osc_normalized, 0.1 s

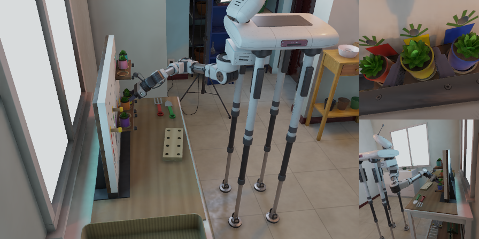R 820 19 173, 82 2 -58, 3 -100 0, 47. Base. Camera 669 1679 1116, -8 -83 -55, -100 9 0

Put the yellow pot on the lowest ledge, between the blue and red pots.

[0.020, 0.003, -0.028, 0.011, -0.025, 0.000, 0.23, 0.000, 0.000, 0.000]
